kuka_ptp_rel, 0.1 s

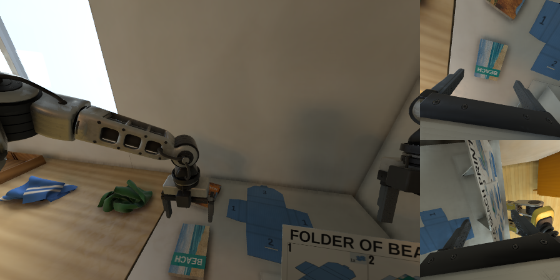R joints 136 55 -130 105 -56 98 127, 358 -289 284, -30 -1 -96, -95 -5 30, 89. L joints 117 33 -125 109 -73 65 71, 411 136 161, 0 0 -100, 9 -100 0, 110. Torso joints 425. Base. Camera 130 19 532, 89 18 -41, 20 -98 0

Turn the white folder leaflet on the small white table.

R: PTP_REL {A1 -2.04, A2 -0.92, A3 -0.48, A4 -1.25, A5 0.78, A6 0.37, A7 -0.74}
L: PTP_REL {A1 -0.04, A2 -0.04, A3 0.01, A4 -0.08, A5 0.02, A6 0.01, A7 -0.04}
